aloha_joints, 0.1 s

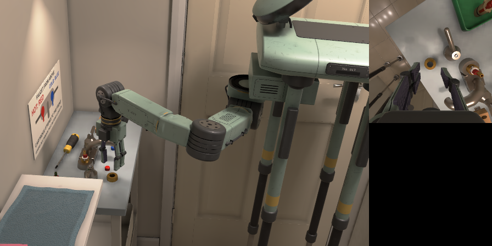R joints -76 101 85 113 78 90 75, 650 143 77, 0 0 -100, 92 -39 0, 48. Torso joints 621. Camera 331 1394 954, 6 -87 -49, -99 -10 6
[-1.333, 1.767, 1.476, 1.977, 1.355, 1.578, 1.315, 0.40, 0.621]

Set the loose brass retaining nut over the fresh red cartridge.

[-1.334, 1.767, 1.477, 1.978, 1.356, 1.578, 1.316, 0.40, 0.621]
